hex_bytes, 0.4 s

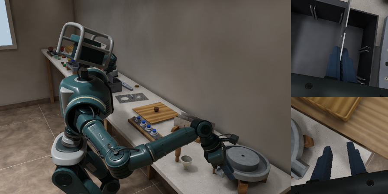R 331 582 690, 59 79 -16, -27 1 -96, 27. L -316 641 2002, -31 81 50, 85 0 53, 2. Base. Camera 777, 1 39 92, 100 -4 0

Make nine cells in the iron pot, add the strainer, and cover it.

800800800800800800C1F6A87FF9D5800800800FFF800800800
